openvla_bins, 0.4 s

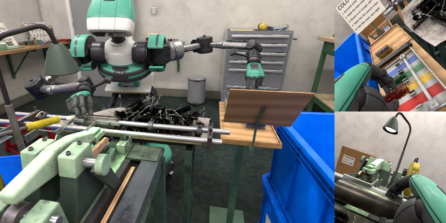R -288 25 785, 31 90 -31, -16 -28 -95, 42, tips 16 20 124, 24 73 125, 7 79 125, -10 41 61, -21 40 55. L 380 -89 1025, 0 92 40, 20 -39 90, 19, tips 15 -31 124, 24 -65 125, 6 -65 125, -10 -43 56, -22 -42 51. Base. Camera 1092, -1 -92 -39

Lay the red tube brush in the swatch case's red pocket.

128 128 128 128 128 128 71 128 128 128 128 128 128 128 128 128 128 128 128 128 128 128 132 131 136 128 128 128 11 128 128 128 128 128 128 128 128 128 128 128 128 128 128 128 128 128 128
